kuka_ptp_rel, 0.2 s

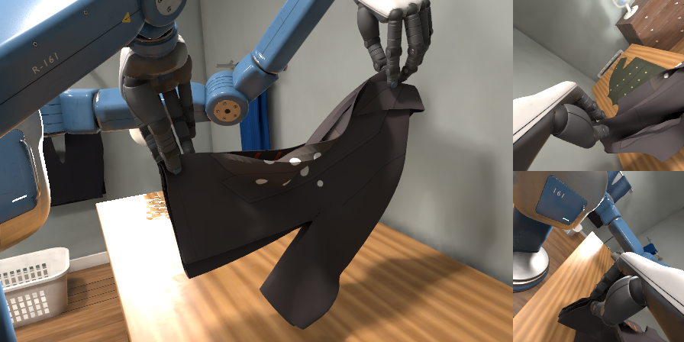R joints 87 31 -60 100 122 -90 -61, 595 -10 419, 11 17 -98, -69 72 4, 3, tips 17 47 175, 28 69 178, 5 72 179, -17 70 173, -39 121 157. L joints 87 25 -29 61 59 -98 -31, 931 307 521, 17 12 -98, -68 73 -3, 0, tips 26 -53 177, 36 -77 180, 6 -73 178, -16 -65 171, -39 -72 155. Torso joints 342. Camera 932 -525 572, -32 90 -29, 94 32 -5

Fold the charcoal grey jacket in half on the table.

R: PTP_REL {A1 -0.21, A2 -0.74, A3 -0.18, A4 1.71, A5 -0.61, A6 1.35, A7 1.82}
R: GRIP(0.0)
L: PTP_REL {A1 -1.42, A2 1.81, A3 0.88, A4 2.72, A5 0.82, A6 -0.95, A7 0.29}
L: GRIP(0.0)
